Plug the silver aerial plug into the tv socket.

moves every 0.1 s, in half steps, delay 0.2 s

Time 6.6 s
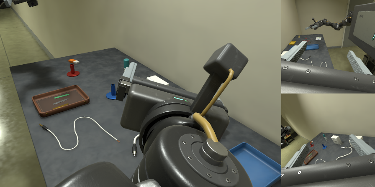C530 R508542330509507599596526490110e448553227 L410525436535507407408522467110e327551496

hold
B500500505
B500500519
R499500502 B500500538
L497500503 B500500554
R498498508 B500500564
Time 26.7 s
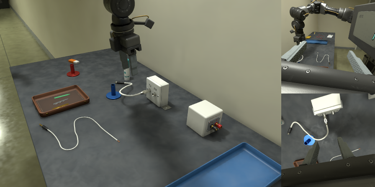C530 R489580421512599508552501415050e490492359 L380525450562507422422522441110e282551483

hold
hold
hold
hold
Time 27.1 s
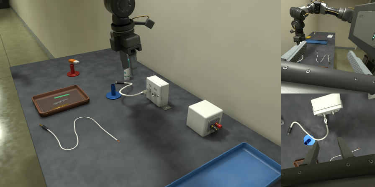C530 R489580421512599508552500415050e490492359 L380525450562507422422522441110e282551483

hold
hold
hold
hold
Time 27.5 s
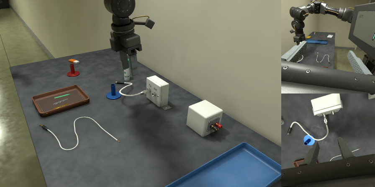C530 R489580421512599508552500415050e490492359 L380525450562507422422522441110e282551483

hold
hold
hold
hold
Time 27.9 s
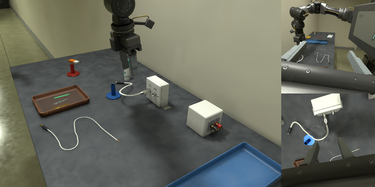C530 R489580421512599508552500415050e490492359 L380525450562507422422522441110e282551483

done
